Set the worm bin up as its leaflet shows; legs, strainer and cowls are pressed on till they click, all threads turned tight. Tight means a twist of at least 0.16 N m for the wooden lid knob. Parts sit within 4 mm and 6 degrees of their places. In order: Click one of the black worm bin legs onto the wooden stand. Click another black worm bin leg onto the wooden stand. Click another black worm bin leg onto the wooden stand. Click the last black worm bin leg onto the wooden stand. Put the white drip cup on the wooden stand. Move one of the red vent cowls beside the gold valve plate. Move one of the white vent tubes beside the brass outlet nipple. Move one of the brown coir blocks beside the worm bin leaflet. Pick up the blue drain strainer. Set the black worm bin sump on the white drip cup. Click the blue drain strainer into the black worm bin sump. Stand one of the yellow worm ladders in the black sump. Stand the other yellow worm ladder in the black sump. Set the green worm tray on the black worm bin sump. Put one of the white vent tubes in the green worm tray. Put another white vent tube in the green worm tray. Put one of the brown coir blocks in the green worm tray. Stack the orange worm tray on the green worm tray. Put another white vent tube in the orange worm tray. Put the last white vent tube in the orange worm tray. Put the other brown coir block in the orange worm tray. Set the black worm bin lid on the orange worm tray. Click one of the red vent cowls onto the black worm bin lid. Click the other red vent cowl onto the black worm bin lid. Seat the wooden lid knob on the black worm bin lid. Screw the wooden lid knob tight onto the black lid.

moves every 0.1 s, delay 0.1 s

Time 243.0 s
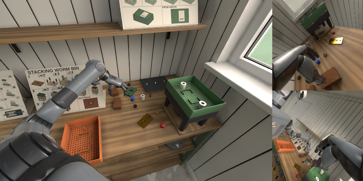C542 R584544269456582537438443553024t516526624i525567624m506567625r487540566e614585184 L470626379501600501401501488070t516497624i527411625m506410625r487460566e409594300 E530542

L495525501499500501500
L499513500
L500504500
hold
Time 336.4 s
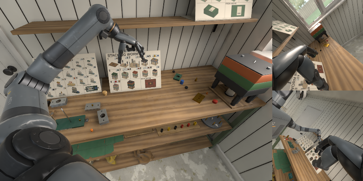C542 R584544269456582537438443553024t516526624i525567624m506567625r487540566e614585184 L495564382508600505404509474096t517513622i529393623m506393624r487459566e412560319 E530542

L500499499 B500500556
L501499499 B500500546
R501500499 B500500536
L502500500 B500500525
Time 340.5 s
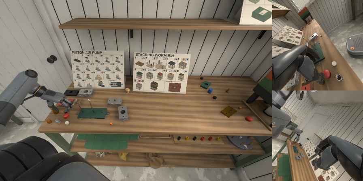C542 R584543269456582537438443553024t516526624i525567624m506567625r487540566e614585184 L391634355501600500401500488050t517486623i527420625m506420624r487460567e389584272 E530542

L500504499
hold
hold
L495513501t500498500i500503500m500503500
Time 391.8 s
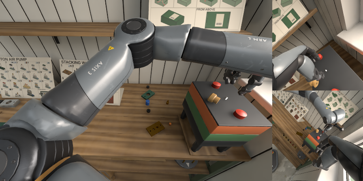C542 R600544239500600500484500599024t516526624i525567624m506567625r487540566e602556151 L592560327501600499498499400042t517483624i526424625m506424624r487460567e501522317 E530542

L500478500
L500489500
hold
hold
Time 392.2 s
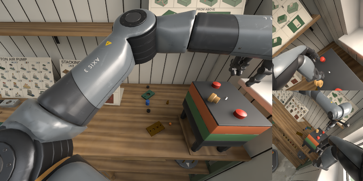C542 R600544239500600500484500599024t516526624i525567624m506567625r487540566e602556151 L592554327501600499498499400042t517483624i526424625m506424624r487460567e502520315 E530542

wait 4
L499500501
hold
hold
hold
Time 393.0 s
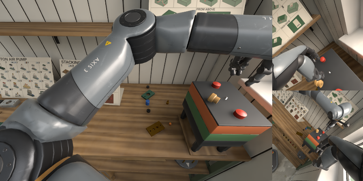C542 R600544239500600500484500599024t516526624i525567624m506567625r487540566e602556151 L592554327501600499498499400042t517483624i526424625m506424624r487460567e502520315 E530542

Lt499501500i500498500m500501500
Lt499507501i501491502m500509497
Lt499518501i501484502m500525480
Lt500523499i502477499m500530460
Lt501522497i502480497m500520462
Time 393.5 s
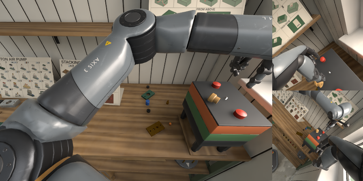C542 R600544239500600500484500599024t516526624i525567624m506567625r487540566e602556151 L592554327501600499498499400054t516499625i528407627m506450602r487460567e502520315 E530542

Li501488497m500505477
Lm500502491
Lm500501494
hold
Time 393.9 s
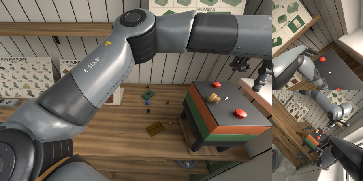C542 R600544239500600500484500599024t516526624i525567624m506567625r487540566e602556151 L592554327501600499498499400070t517512622i529395624m506456578r487460567e502520315 E530542

Lt500498501i500501501
L500500498497503499500t500488502i499511502
L500500496492508496500t500483501i499516501
L499501494486514493500t500486501i499510500
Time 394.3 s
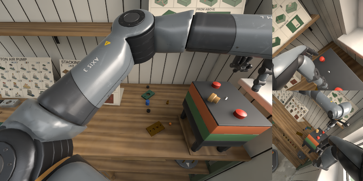C541 R600544239500600500484500599024t516526624i525567624m506567625r487540566e602556151 L592554326503600493493494400054t517501624i528406627m506457575r487460567e499521317 E530542

L496502493482518489500t500490500i500505498
L493504493480520485500i500505499
L488505495481520482500t499494500i499510500
L482506498484519478500i500505500
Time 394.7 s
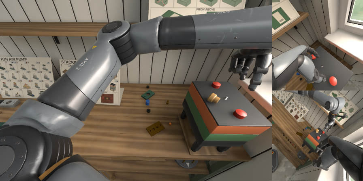C542 R600544239500600500484500599024t516526624i525567624m506567625r487540566e602556151 L590555322517592465462473411039t517491624i527415625m506457575r487460567e485530329 E530542

L475508502487517474500t500498500i500505500e435540525
L470511505491513474500t500499500e433538516
L468513507495510476500t500499500
L472513506498507481500t500502500
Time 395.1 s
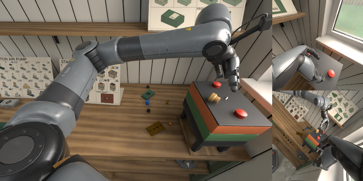C542 R600543239500600500484500599024t516526624i525567624m506567625r487540566e603556151 L579558323539576449436482425034t517489624i527420625m506457575r487460567e458545336 E530542

L480513504500504487500t500495499i499508499m500500498r500500499
L489511502500502493500t500499500i500500499m500500499r500500501
Lt501495500i500504500r500500499
L500501500t500501500i500496501m500500501r500500501
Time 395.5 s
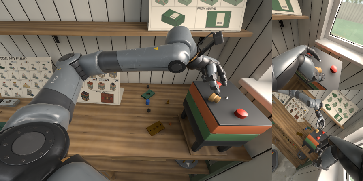C542 R600543239500600500484500599024t516526624i525567624m506567625r487540566e602556151 L574562325547571447432491428030t517486624i526423624m506457574r487460567e447552336 E530542

hold
Re497497498 Le500496499
L499508502
L499523504
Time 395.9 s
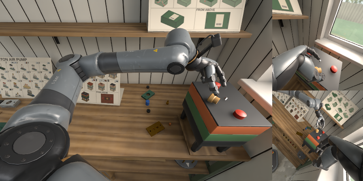C541 R600546239500600500484500599024t516526624i525567624m506567625r487540566e602558151 L574566325546571447432491428032t517487624i527420625m506457575r487460567e446554335 E530542

L499531504499499500500
L500526503
L500519502
L500511500
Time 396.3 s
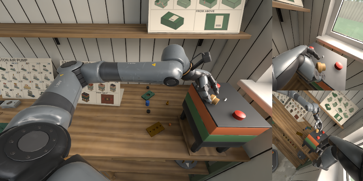C542 R600546239500600500484500599024t516526624i525567624m506567625r487540566e602558151 L574577326547571447432490427032t517487624i527420625m506457575r487460567e445559335 E530542

L500505500
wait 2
L500500500t500499500i500501500
Lt500494500i499505500
hold
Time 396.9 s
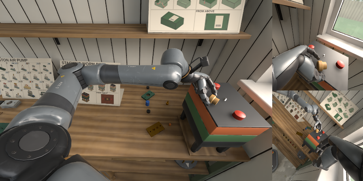C542 R600546239500600500484500599024t516526624i525567624m506567625r487540566e602558151 L574579326547571447432490427032t517487624i526421625m506456575r487460567e445560335 E530542

Li499506500
Lt500496500i499506500
Li499506500
Lt500496500i499507500
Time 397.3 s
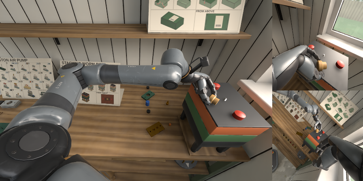C542 R600546239500600500484500599024t516526624i525567624m506567625r487540566e602558151 L574579326547571447432490427021t517481624i526429625m506457575r487460567e445560335 E530542

Lt500496500i499507500
Lt500494499i499508498r500500499
Lt502483496i499518494m500500497r500500497
Lt503471491i498527488
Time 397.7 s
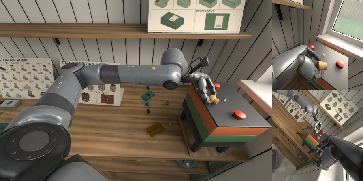C542 R600546239500600500484500599024t516526624i525567624m506567625r487540566e602558151 L574578326547571447432490427018t516480624i525433625m506456575r487460567e445560335 E530542

Lt504468490i498529487m500500497r500500497
Lt505468490i497530487m500500497r500500497
Lm500500497r500500497
Lt507468490m500500497r500500497
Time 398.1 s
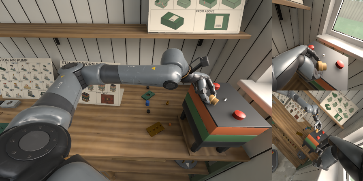C541 R600546239500600500484500599024t516526624i525567624m506567625r487540566e602558151 L574578326547571447432490427016t514478623i525434625m506456571r487460563e445560335 E530542

Lt508468490m500500497r500500497
L500492499502502499500
L500479498504506499500m500500497r500499497
L501474495509511499500
